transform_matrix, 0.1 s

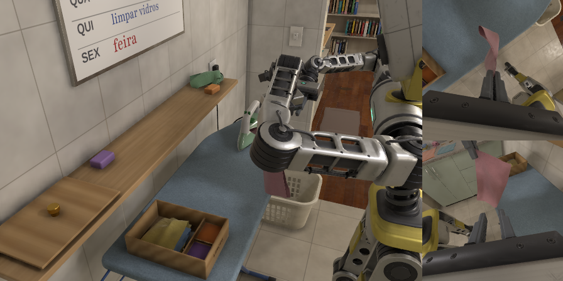R 339 -190 1132, 20 82 -54, 97 -23 0, 24. L 364 9 1164, 11 -23 -97, -78 -62 5, 2. Base. Camera 236 941 1653, 30 -81 -50, -94 -33 -2
right matrix: 0.122 0.972 0.200 0.339 0.521 -0.234 0.821 -0.190 0.845 0.004 -0.535 1.132; gripper: 0.024
left matrix: 0.610 -0.784 0.113 0.364 -0.752 -0.618 -0.229 0.009 0.249 0.054 -0.967 1.164; gripper: 0.002
base: 0.000 0.000 0.000

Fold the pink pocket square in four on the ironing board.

right matrix: 0.122 0.973 0.198 0.338 0.522 -0.233 0.821 -0.190 0.844 0.004 -0.536 1.131
left matrix: 0.497 -0.851 0.166 0.361 -0.813 -0.524 -0.254 0.013 0.304 -0.009 -0.953 1.166; gripper: 0.003
